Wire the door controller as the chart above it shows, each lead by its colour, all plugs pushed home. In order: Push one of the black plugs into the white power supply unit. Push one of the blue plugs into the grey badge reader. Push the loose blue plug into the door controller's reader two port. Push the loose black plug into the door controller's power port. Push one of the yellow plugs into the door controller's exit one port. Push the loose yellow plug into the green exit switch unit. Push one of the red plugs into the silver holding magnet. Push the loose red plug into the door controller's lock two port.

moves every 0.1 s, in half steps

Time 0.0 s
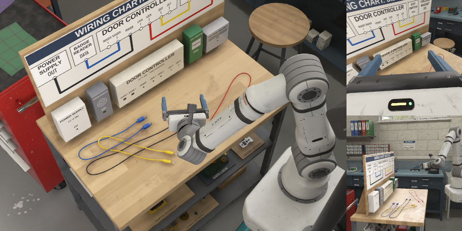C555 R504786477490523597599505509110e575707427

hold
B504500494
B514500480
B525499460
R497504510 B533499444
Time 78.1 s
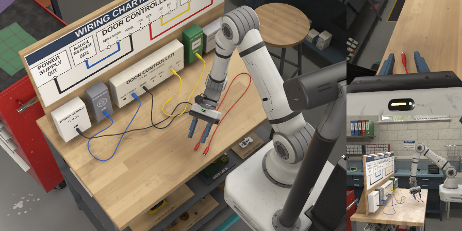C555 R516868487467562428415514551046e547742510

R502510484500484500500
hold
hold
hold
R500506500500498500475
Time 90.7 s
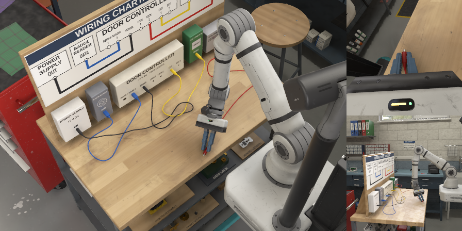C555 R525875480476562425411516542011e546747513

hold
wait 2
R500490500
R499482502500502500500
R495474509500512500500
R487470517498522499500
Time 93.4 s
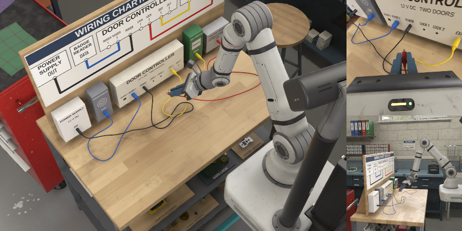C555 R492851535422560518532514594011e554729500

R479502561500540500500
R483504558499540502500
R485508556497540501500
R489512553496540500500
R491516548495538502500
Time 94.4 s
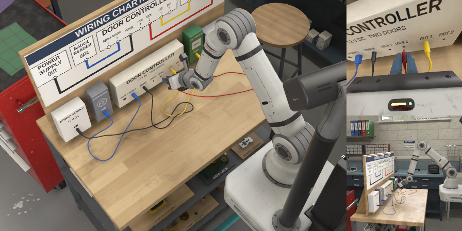C555 R487857556441562552576521561011e543735500

hold
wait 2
R497498501
R496498505
R493498508
R492500510
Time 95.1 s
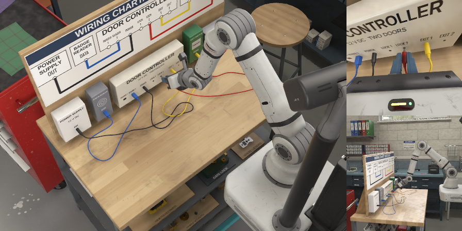C555 R486857557441562552576521561011e543735500

R492500510
R493500508
R492500510
R489500513
R488500515
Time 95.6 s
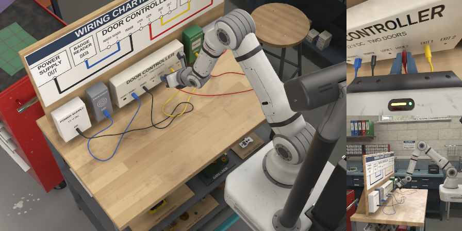C555 R485857558441562552576521561011e542736500

R485500516
R485500518
R485498518
R482498521
R497502503500500500500
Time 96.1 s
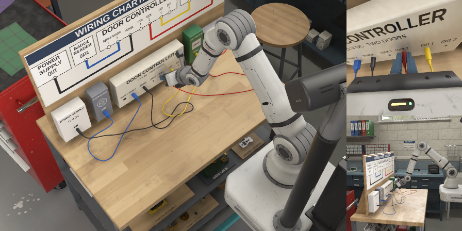C555 R484857559442564551576521561011e542736501

R497500503503500503500
hold
hold
hold
hold
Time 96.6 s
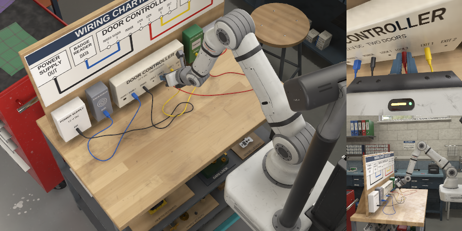C555 R484857559441563551576521561011e542736501

R497498503504502501540
R497498501504502501540
R498496499502500501540
R503494497500500500538
R508484496
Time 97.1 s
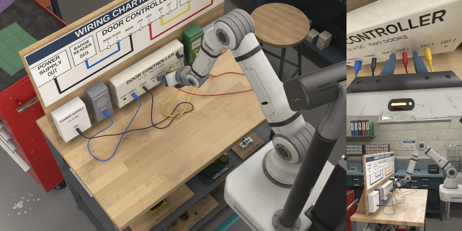C555 R484856559442562553577521561044e542736500

R513474494
R520458486
R527446474
R533440463
R537436458
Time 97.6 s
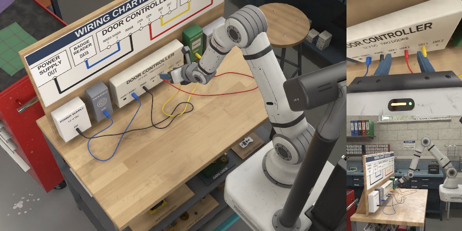C555 R491844553442561553577521561060e549726493

R538436456
R538440456
R532450461
R526460469
R515478482
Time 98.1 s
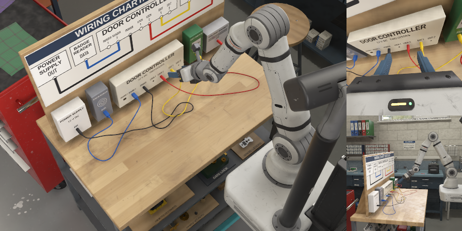C555 R499831544441561553577520561060e561715480

hold
R500500500
hold
hold
hold
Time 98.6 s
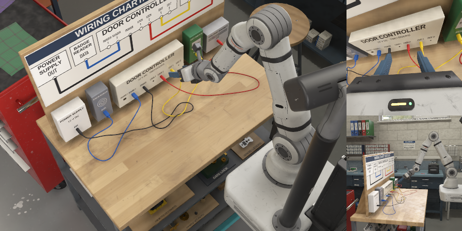C555 R499831543442562553577521561060e562714479

hold
hold
hold
hold
hold
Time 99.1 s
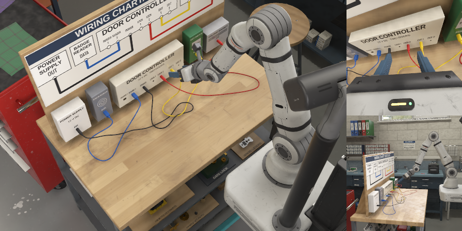C555 R499831543442562553577521561060e562714479

hold
hold
hold
hold
hold
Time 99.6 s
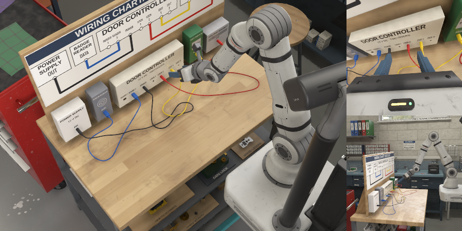C555 R499831543442562553577521561060e562714479

done
